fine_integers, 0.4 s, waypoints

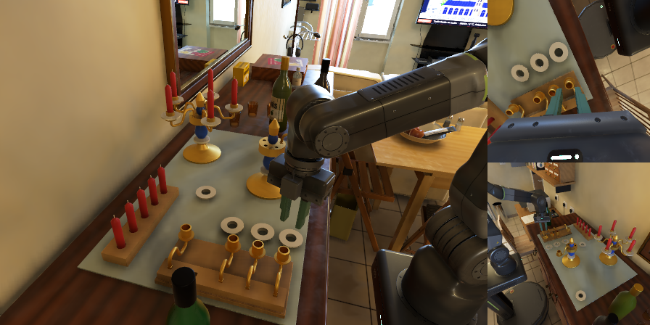R 406 57 146, 1 2 -100, -93 38 0, 24. Base. Camera 408 521 563, 18 -82 -54, -97 -25 4
40646,5696,14601,-17411,25896,237,2377,0,0,0

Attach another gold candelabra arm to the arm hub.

41337,14910,8483,-21910,22030,485,2377,-1,2,0
